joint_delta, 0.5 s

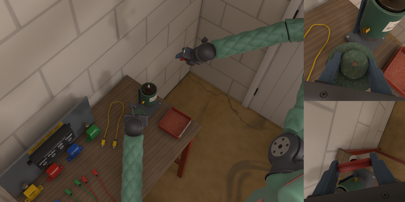R joints 34 109 -54 121 -126 46 -57, 576 -738 286, 53 -31 -79, -85 -21 -48, 55. L joints 53 -3 -69 83 -130 59 -3, 718 -430 148, 17 -68 -72, -97 -25 0, 46. Torso joints 796. Camera 425 311 1584, 15 -50 -85, -95 -30 1

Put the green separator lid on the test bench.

R500500500500500500500490 L458502473445488431459490
